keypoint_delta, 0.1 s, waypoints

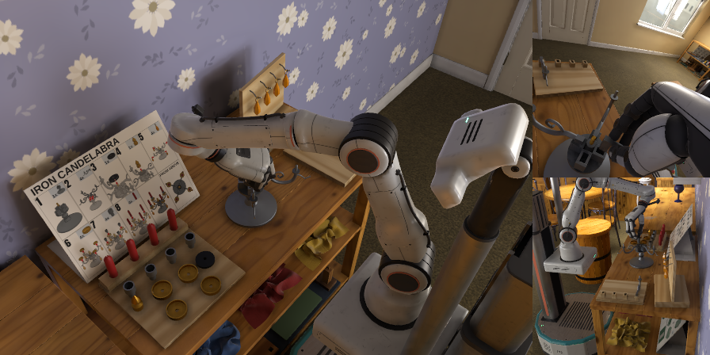R -27 977 936, 4 97 22, 100 -6 7, 4, tips 21 54 176, 33 79 177, 9 79 178, -14 61 80, -31 60 72. Base. Camera 1154, 1 72 69, 100 -1 0

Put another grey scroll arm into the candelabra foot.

R500503501503500499494501498t503530487i498487494m499484492r500500500l501500500 B500500500
